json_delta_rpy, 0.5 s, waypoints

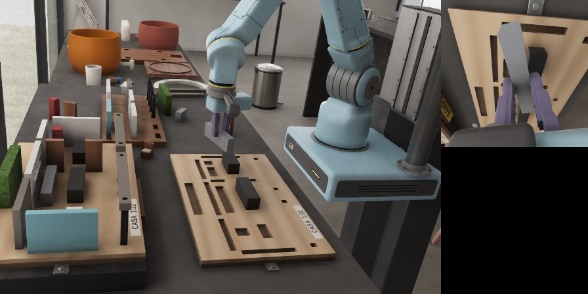R 457 119 106, 0 0 -100, -96 -30 0, 18. Base. Camera 717 1113 508, -24 -89 -40, -97 22 11

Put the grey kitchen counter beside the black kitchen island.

{"arm": {"position": {"x": 16.0, "y": 135.3, "z": -19.8}, "rotation": {"roll": 0.2, "pitch": 0.1, "yaw": -13.9}, "grip": 0.17}, "base": {"forward": 0.0, "left": -0.2, "turn_left": 0.0}}
